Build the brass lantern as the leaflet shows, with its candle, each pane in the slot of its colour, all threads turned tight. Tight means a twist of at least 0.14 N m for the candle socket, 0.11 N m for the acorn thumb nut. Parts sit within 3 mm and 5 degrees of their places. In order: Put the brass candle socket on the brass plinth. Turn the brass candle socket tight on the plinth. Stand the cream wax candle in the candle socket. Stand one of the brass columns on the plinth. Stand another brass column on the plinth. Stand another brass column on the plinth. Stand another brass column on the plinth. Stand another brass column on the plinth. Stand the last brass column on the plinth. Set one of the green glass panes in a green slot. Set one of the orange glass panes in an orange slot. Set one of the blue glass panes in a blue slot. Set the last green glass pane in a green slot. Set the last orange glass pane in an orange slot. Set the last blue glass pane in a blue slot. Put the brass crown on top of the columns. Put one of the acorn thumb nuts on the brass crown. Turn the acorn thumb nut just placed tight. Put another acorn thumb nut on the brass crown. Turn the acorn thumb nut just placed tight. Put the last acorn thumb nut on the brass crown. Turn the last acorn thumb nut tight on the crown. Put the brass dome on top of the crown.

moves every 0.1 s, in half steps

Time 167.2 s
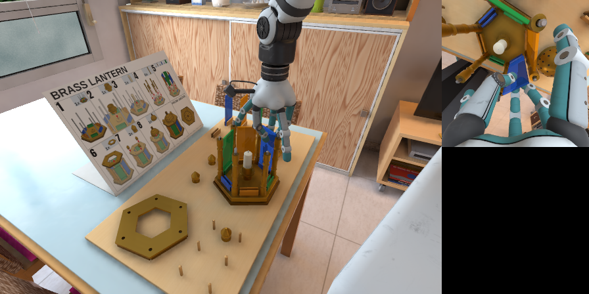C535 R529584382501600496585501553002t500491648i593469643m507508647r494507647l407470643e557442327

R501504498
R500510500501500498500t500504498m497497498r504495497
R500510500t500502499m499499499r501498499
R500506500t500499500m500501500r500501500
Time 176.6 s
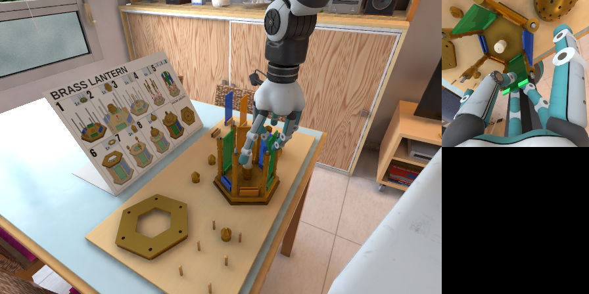C535 R529579368499600498587500451002t500491646i594469643m507507647r494507648l407470643e560436316

R501520498t500505498r506494495
R503516499
R503510499
hold
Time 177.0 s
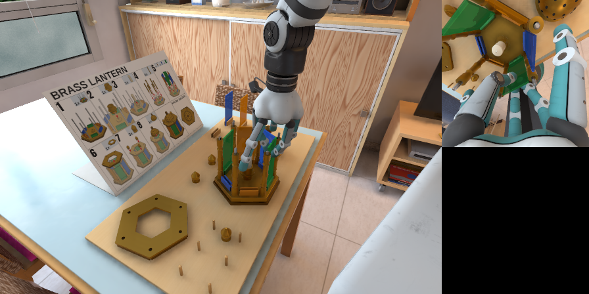C535 R529584368499600498587500451002t500491647i594469643m507508647r494507648l407470643e558437319

hold
hold
R504504497502500501500
R505510498501500503500t500504498m497497498r505495497
R505510498501500503500t500501499m499499499r502498499
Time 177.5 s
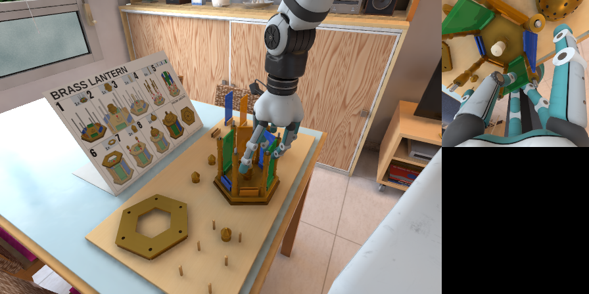C535 R529585368498600499587501451002t500491647i594469643m507508647r494507648l407470643e558438320

R503506499t500499500m500501500r499500500
hold
Rt500499500m500501500r500501500
Rt500499500m501501500r500501500
Rt500497499m502502499r499502499
